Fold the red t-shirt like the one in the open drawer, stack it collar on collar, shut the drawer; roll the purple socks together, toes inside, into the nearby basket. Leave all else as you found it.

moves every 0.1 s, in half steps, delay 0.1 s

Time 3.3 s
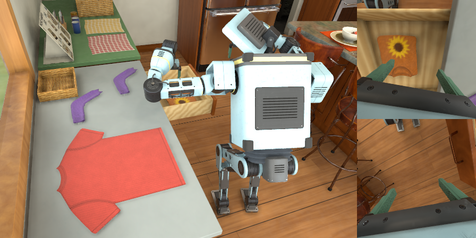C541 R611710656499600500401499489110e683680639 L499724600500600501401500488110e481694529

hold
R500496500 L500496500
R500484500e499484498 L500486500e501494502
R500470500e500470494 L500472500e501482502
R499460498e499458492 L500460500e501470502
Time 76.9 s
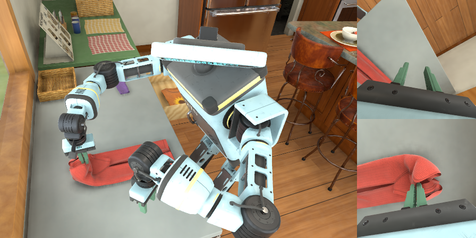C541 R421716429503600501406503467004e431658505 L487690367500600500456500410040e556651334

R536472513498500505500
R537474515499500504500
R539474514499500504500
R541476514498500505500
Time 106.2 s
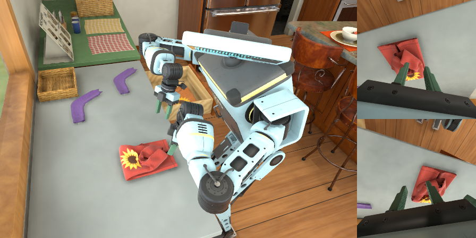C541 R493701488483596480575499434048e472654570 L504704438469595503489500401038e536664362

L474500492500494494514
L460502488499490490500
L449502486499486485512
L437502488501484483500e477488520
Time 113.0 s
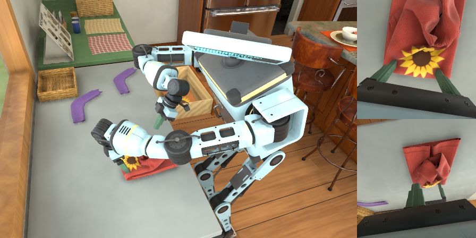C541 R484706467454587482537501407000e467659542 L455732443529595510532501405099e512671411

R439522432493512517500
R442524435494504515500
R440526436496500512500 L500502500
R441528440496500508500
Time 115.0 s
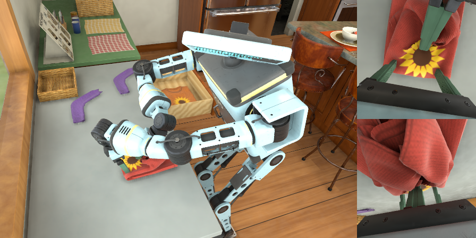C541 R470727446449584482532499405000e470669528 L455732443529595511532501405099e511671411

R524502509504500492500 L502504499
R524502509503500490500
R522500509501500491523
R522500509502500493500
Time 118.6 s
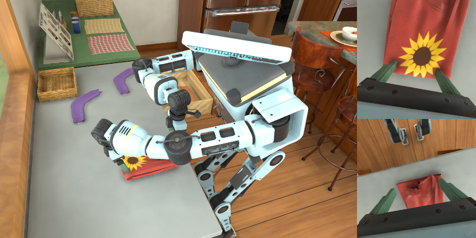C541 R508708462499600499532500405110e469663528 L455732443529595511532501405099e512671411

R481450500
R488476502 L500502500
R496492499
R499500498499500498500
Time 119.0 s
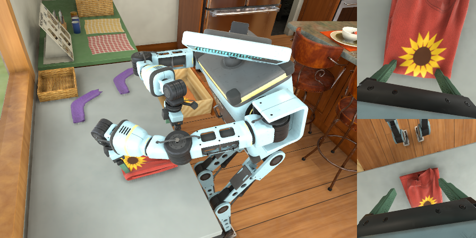C541 R506701462500600500532500405110e468658529 L455732443529595511532501405099e511671411

R500500500
R498502501500500500500
R497502499500498500490
R489500493501492502500
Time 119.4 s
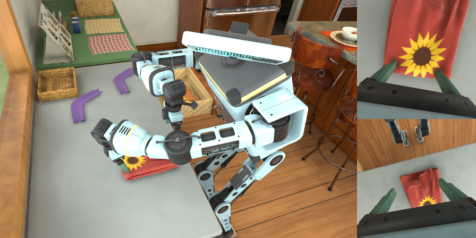C541 R505701462500600499533499406106e468658529 L455732443529595511532501405099e511671411

R477500489499486503475
R464504483499478503500
R454508478497470503475
R450512472498466505500 L500504500
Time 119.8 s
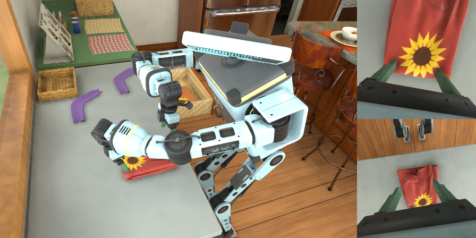C541 R498702458498600498548499412068e468658530 L455732443529595511532501405099e512671411

R451516474498466505477
R457522479498468505500
R463526483497470503485
R470528485497474503500
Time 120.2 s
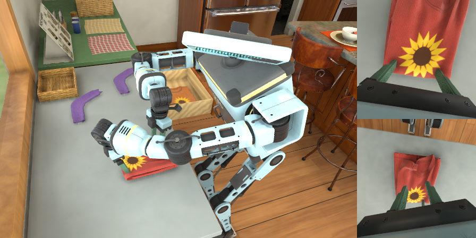C541 R489707453496600495568499427032e468660530 L455732443529595511532501405099e511671411

R473532488497478503494
R480534492499484503500
R485536494499488503500
R492538496
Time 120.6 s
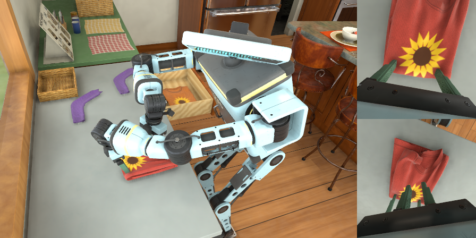C541 R484714451495600493578500437026e469663530 L455732443529595511532501405099e511671411

R496542501500496500500
R502548506
R508552510
R508542510
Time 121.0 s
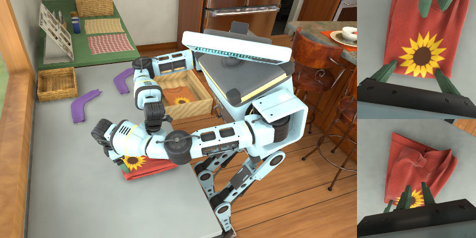C541 R484725452495600493579500438026e469668531 L455732443529595511532501405099e511671411

R508530510
R511516513
R515506520500500500497
R516502522
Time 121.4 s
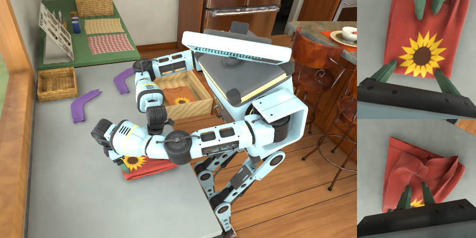C541 R487729455494600493579500438023e470671534 L455732443529595511532501405099e511671411

R516502522
R516502522
R516502522
R517500519
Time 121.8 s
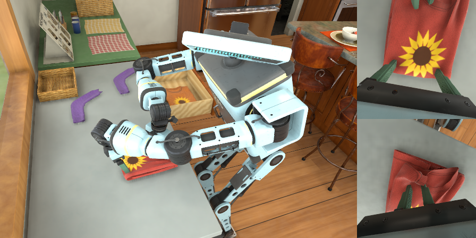C541 R490729460494600493579500438023e470671538 L455732443529595511532501405099e511671411

R517500519
R516502522
R516502522
R516502522
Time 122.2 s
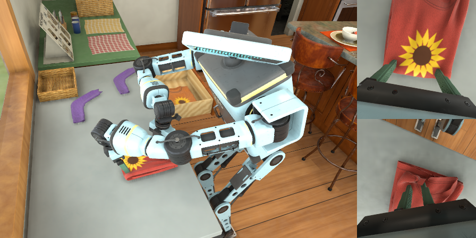C541 R494729465494600493579500438023e470672541 L455732443529595511532501405099e511671411

R516502522
R515502520
R515500520
R516500522
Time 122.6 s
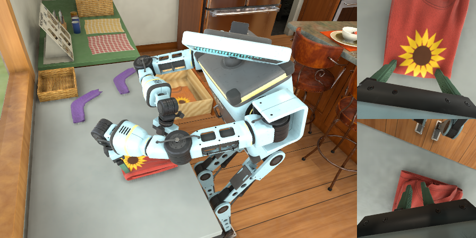C541 R497729469494600493579500438023e470672545 L455732443529595511532501405099e511671411

R516502522
R516502522
R516502522
R515502520
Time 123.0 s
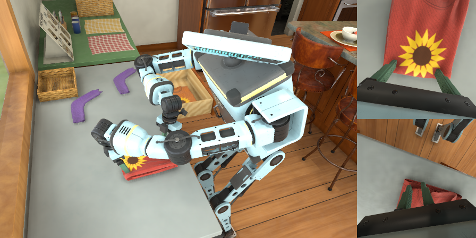C541 R501730474494600493579500438023e470673548 L455732443529595511532501405099e511671411

R515502520
R515500520
R515498520
R512486517
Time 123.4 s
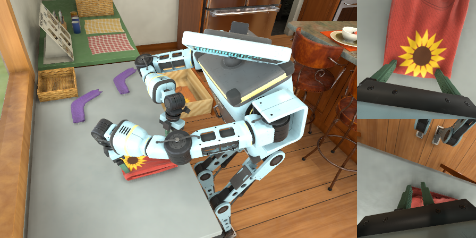C541 R505730479494600493579500438023e470673551 L455732443529595511532501405099e511671411

R508472512500502500505
R503452503502510499500
R502436495503520497504
R500434487504526494500
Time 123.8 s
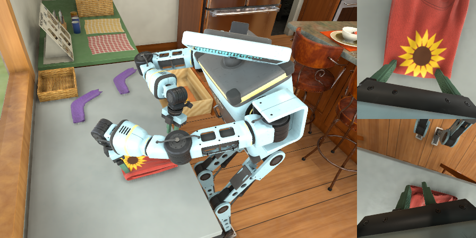C541 R506720480495600495574500432032e469669550 L455732443529595511532501405099e511671411

R496442482504530494506
R494452475505534496500
R493460468503534497506
R492466463503534497500
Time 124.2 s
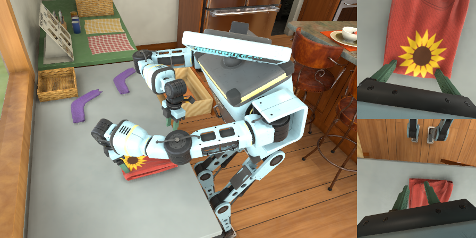C541 R505708475498600499555500416044e468663542 L455732443529595511532501405099e511671411

R490472459503534497506
R490482457501530497500
R491492461499524498500
R494498477500514500500
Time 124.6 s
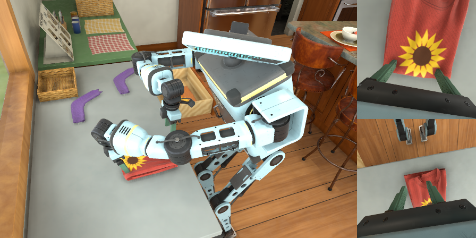C541 R503704466500600500534500406050e468661534 L455732443529595511532501405099e511671411

hold
hold
hold
hold
R498508494499500498489
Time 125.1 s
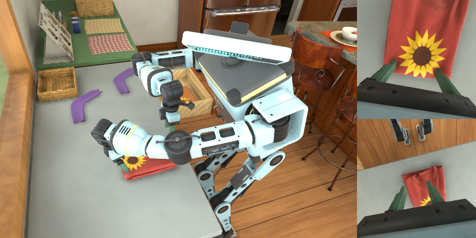C541 R503704465499600500532501405050e468661533 L455732443529595511532501405099e511671411

R498516488499500498468
R496524482e502506489
R497532478498500501465
R497538478
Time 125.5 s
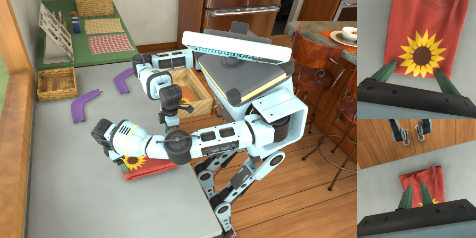C541 R502709461500600500532500405006e469663531 L455732443529595511532501405099e511671411

R497540480
R497540486
R499542490
R500542494
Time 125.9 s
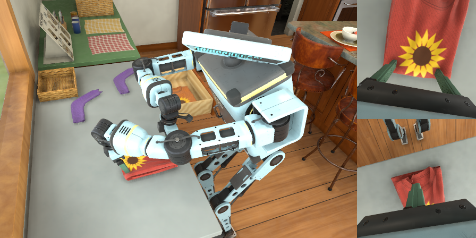C541 R502718458500600500532500405000e470668529 L455732443529595511532501405099e511671411

R501542497
R500542500
R500542500
R500532500
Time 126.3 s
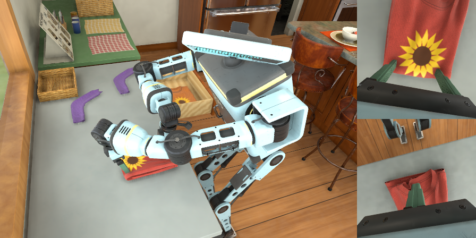C541 R502728457500600500532500405000e471673529 L455732443529595511532501405099e511671411

R502522499500500500516
R500512500
R500504500
hold
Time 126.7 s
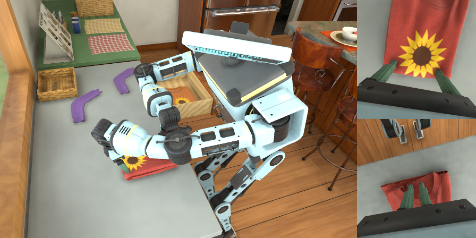C541 R502731457500600500532500405016e471674529 L455732443529595511532501405099e511671411

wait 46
R500500500499500498515
hold
R501500502
hold
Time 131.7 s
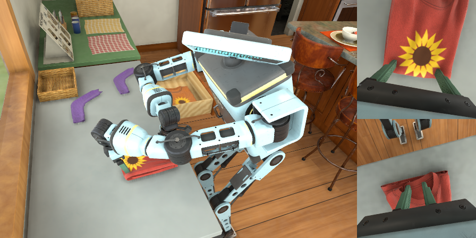C541 R502730457501600499532499405031e471675530 L455732443529595511532501405099e511671411

R500500500500500500516
R500500500
hold
hold
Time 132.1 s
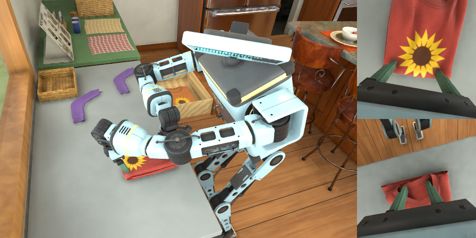C541 R502730458501600499532499405047e471675530 L455732443529595511532501405099e511671411

R501502502500500500516
hold
hold
hold
